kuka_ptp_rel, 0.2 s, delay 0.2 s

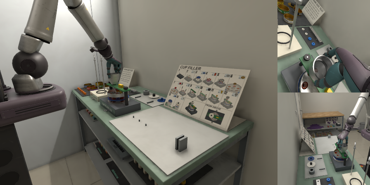R joints 18 24 35 114 -39 11 29, 525 134 218, -1 3 -100, 95 31 0, 75, tips 15 3 125, 24 96 127, 6 90 125, -10 42 56, -22 42 51. Torso joints 687. Base. Camera -37 -737 382, 64 71 -28, 73 -68 -5

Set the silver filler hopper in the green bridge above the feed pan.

PTP_REL {A1 -0.01, A2 0.11, A3 -0.06, A4 -0.09, A5 -0.06, A6 -0.01, A7 -0.01}
GRIP(60.5)
SET_thumb({thumb_x -0.2, thumb_y -4.8, thumb_z 0.0})
SET_index({index_x -0.3, index_y 1.5, index_z 0.2})
SET_middle({middle_x 0.6, middle_y 4.0, middle_z 0.8})
